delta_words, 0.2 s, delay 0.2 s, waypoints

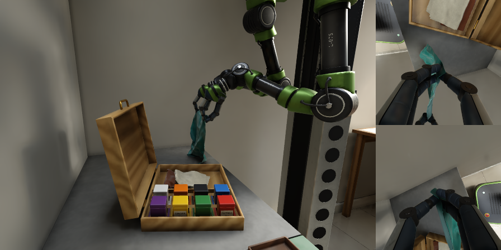R 57 164 1086, -36 88 32, 93 37 2, 0, tips 0 -5 146, 12 4 147, -12 3 147. L 80 163 866, -33 93 16, -94 -31 -16, 0, tips 0 5 146, 12 -4 147, -12 -4 147. Base. Camera 399, 0 22 98, 100 0 0

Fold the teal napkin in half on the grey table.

R right 10 up 44 away 1 tipaway 0t500516491i500488494m500485493 L right 11 up 43 away 1 tipaway 0t500484491i500513494m500513494 B500500500
